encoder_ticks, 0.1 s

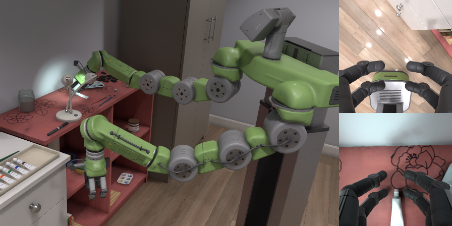R joints 51 69 7 28 164 76 -119, 596 -805 827, 46 -44 -77, -70 -71 -1, 28, tips 18 -22 147, 18 22 147, -18 22 147, -18 -22 147. L joints -24 59 -5 61 115 153 -131, 626 -43 735, 0 0 -100, 0 -100 0, 32, tips 18 24 130, 18 -24 130, -18 -24 130, -18 24 130. Torso joints 462. Camera 832 1010 1534, -36 -84 -41, -93 36 9
2630,2834,2132,2364,3910,2915,700,28,18,-22,147,18,22,147,-18,22,147,-18,-22,147,1779,2724,1989,2739,3360,3793,558,32,18,24,130,18,-24,130,-18,-24,130,-18,24,130,462

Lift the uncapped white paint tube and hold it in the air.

2629,2837,2130,2361,3910,2913,701,27,18,-22,147,18,22,147,-18,22,147,-18,-22,147,1778,2723,1988,2740,3361,3792,558,32,18,24,130,18,-24,130,-18,-24,130,-18,24,130,461
